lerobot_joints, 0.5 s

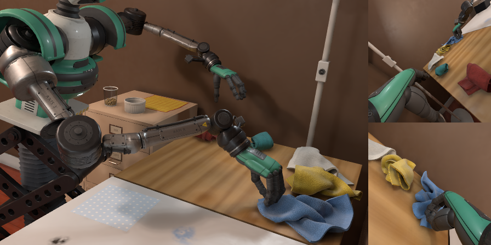R joints 62 24 -49 78 13 -67 51, 713 -160 200, 19 -4 -98, 96 -18 19, 0, tips 15 48 120, 21 55 125, 4 55 124, -13 52 122, -27 54 110. L joints 47 98 -48 107 139 -27 -57, 522 372 295, 28 -20 -94, -77 54 -34, 96, tips 15 13 123, 21 -105 124, 4 -106 125, -13 -107 121, -27 -101 104. Torso joints 166. Base. Camera 694 -1023 670, -22 92 -33, 97 25 7
{"right_j1.pos": 61.9, "right_j2.pos": 24.4, "right_j3.pos": -48.7, "right_j4.pos": 77.5, "right_j5.pos": 12.6, "right_j6.pos": -66.6, "right_j7.pos": 51.3, "right_grip.pos": 0, "right_thumb_x.pos": 14.9, "right_thumb_y.pos": 48.1, "right_thumb_z.pos": 120.3, "right_index_x.pos": 21.3, "right_index_y.pos": 54.8, "right_index_z.pos": 124.5, "right_middle_x.pos": 4.2, "right_middle_y.pos": 54.6, "right_middle_z.pos": 124.3, "right_ring_x.pos": -12.8, "right_ring_y.pos": 52.2, "right_ring_z.pos": 121.8, "right_little_x.pos": -27.5, "right_little_y.pos": 54.2, "right_little_z.pos": 109.6, "left_j1.pos": 46.5, "left_j2.pos": 98.0, "left_j3.pos": -48.5, "left_j4.pos": 107.2, "left_j5.pos": 139.0, "left_j6.pos": -27.2, "left_j7.pos": -57.0, "left_grip.pos": 100, "left_thumb_x.pos": 15.4, "left_thumb_y.pos": 12.6, "left_thumb_z.pos": 122.9, "left_index_x.pos": 20.8, "left_index_y.pos": -105.0, "left_index_z.pos": 124.4, "left_middle_x.pos": 4.3, "left_middle_y.pos": -106.3, "left_middle_z.pos": 125.1, "left_ring_x.pos": -12.7, "left_ring_y.pos": -106.9, "left_ring_z.pos": 121.5, "left_little_x.pos": -27.2, "left_little_y.pos": -101.2, "left_little_z.pos": 103.9, "t1.pos": 166.0, "forward.pos": 0.0, "left.pos": 0.0, "turn_left.pos": 0.0}

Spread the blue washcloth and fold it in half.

{"right_j1.pos": 62.8, "right_j2.pos": 25.0, "right_j3.pos": -47.7, "right_j4.pos": 80.3, "right_j5.pos": 13.7, "right_j6.pos": -69.7, "right_j7.pos": 50.4, "right_grip.pos": 0, "right_thumb_x.pos": 16.9, "right_thumb_y.pos": 58.1, "right_thumb_z.pos": 116.3, "right_index_x.pos": 20.3, "right_index_y.pos": 44.8, "right_index_z.pos": 120.5, "right_middle_x.pos": 4.4, "right_middle_y.pos": 51.3, "right_middle_z.pos": 123.0, "right_ring_x.pos": -12.8, "right_ring_y.pos": 51.0, "right_ring_z.pos": 121.8, "right_little_x.pos": -27.5, "right_little_y.pos": 53.2, "right_little_z.pos": 109.6, "left_j1.pos": 46.5, "left_j2.pos": 98.0, "left_j3.pos": -48.5, "left_j4.pos": 107.2, "left_j5.pos": 139.0, "left_j6.pos": -27.2, "left_j7.pos": -57.0, "left_grip.pos": 100, "left_thumb_x.pos": 15.3, "left_thumb_y.pos": 12.3, "left_thumb_z.pos": 123.4, "left_index_x.pos": 20.7, "left_index_y.pos": -105.8, "left_index_z.pos": 124.4, "left_middle_x.pos": 4.4, "left_middle_y.pos": -105.6, "left_middle_z.pos": 125.2, "left_ring_x.pos": -12.7, "left_ring_y.pos": -107.1, "left_ring_z.pos": 121.4, "left_little_x.pos": -28.1, "left_little_y.pos": -104.0, "left_little_z.pos": 102.4, "t1.pos": 166.0, "forward.pos": 0.1, "left.pos": 0.0, "turn_left.pos": 0.0}
